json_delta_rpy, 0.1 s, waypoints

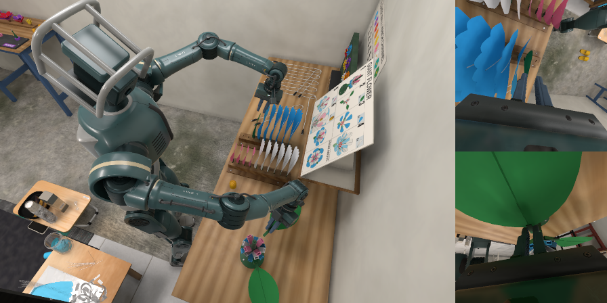R 492 -274 884, -45 -32 -84, 57 -82 1, 9. L 542 222 1049, -23 5 -97, -90 37 23, 17. Base. Camera 317 -602 1877, 4 59 -81, 99 -11 -3

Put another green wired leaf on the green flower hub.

{"right": {"position": {"x": 1.7, "y": -4.9, "z": -4.0}, "rotation": {"roll": 0.2, "pitch": -1.3, "yaw": 0.1}, "grip": 0.00}, "left": {"position": {"x": 3.7, "y": 5.2, "z": -7.3}, "rotation": {"roll": 0.9, "pitch": -1.7, "yaw": -2.1}}, "base": {"forward": -0.5, "left": 0.3, "turn_left": 0.0}}
